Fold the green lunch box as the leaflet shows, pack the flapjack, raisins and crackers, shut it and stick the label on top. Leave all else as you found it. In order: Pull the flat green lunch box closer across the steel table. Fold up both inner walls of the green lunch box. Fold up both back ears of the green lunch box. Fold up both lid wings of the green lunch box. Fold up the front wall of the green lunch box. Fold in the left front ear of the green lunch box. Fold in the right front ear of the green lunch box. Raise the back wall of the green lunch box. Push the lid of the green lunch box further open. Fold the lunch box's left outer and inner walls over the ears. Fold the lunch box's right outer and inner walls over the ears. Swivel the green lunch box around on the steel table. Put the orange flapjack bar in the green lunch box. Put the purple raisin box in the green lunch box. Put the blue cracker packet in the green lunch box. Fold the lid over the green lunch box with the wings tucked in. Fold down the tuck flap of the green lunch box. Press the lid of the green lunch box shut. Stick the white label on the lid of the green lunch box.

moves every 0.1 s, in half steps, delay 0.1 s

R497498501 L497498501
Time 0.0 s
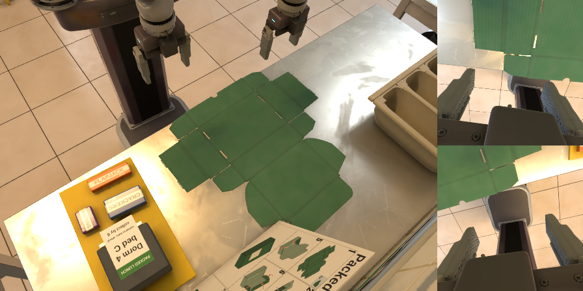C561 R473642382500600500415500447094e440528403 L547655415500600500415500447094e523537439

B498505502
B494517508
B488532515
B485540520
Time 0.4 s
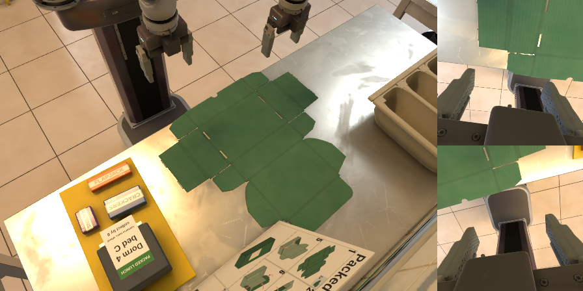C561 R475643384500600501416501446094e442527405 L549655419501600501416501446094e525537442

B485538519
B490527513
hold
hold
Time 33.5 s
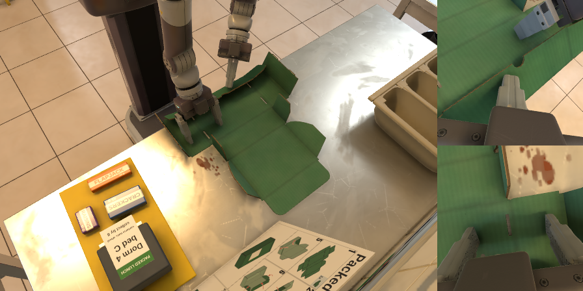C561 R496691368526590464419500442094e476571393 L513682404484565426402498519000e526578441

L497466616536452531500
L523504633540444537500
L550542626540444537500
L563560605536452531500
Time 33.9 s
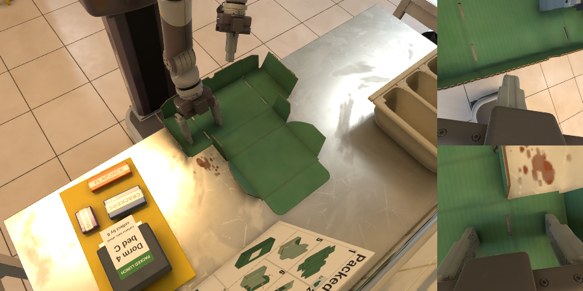C561 R496691368526590464419500442094e476571393 L515678428492580440405476481000e528565448

L543544563524470520500
L516518523
hold
L497500501
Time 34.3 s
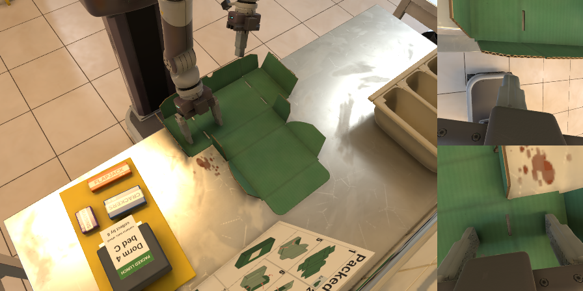C561 R496691368525590465419500442094e475570392 L523686439492586450414469461000e542570457

hold
L504502495502500501500
L526512473507496503500
L549520453510490507500
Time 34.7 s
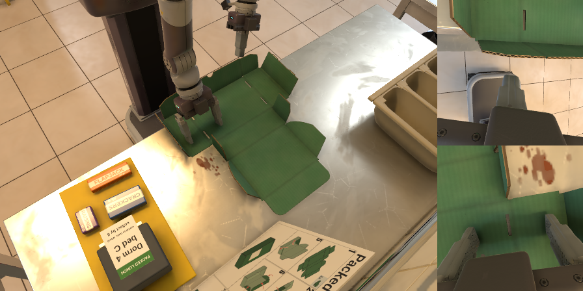C561 R496691368526590465419500442094e476571393 L524686438491587451414469460000e542570457

L556516449508492506500
L548504456
L535494455504498495500
L523490447507496490500
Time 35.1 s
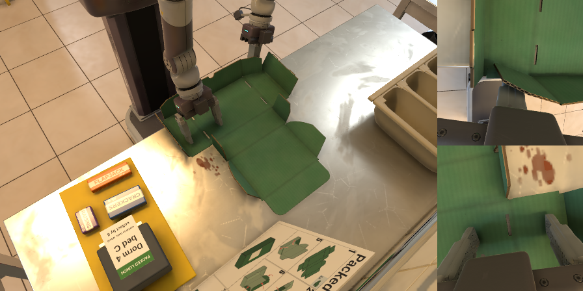C561 R496691368525590465419500442094e476570393 L534689429491589455417468455000e544569452

L509488440511494490500
L493488441516494494500
L478492445521496501500
L467498453524498509500
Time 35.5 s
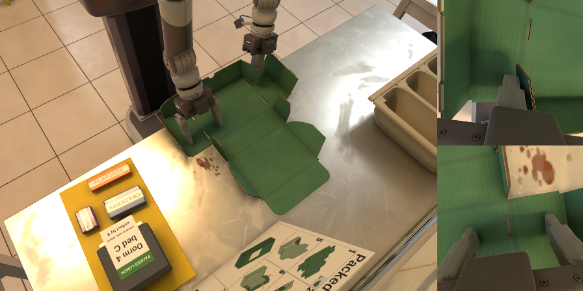C561 R496691368526590465419500442094e476571393 L535687417497593464417477449000e535565444

L459506465524500514500
L454510476523500513500
L452512488519500511500
L457510497513498511500
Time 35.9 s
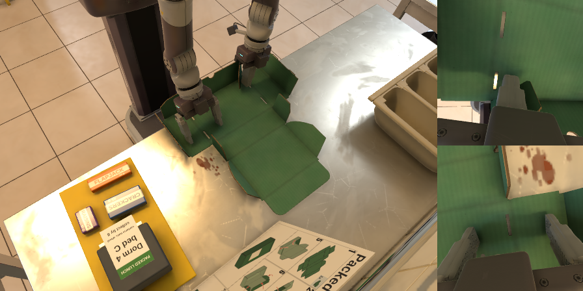C561 R496691368525590465419500442094e476570393 L526688411489597481419480445000e529563432

L468508502507498508500
L485504499501500503500
L515496478493500497500
L544486455486500491500
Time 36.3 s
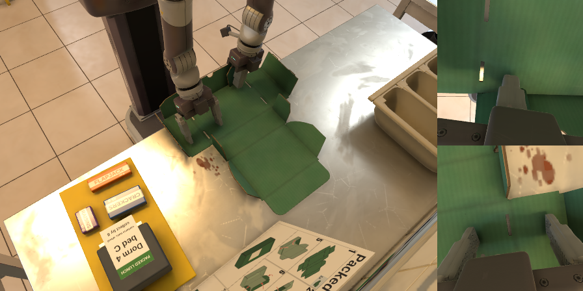C561 R496691368525590465419500442094e476570393 L521689411486598485420479444000e526565427

L569472444481500489500
L573462449479500488500
L548472470486500493500
L519488487
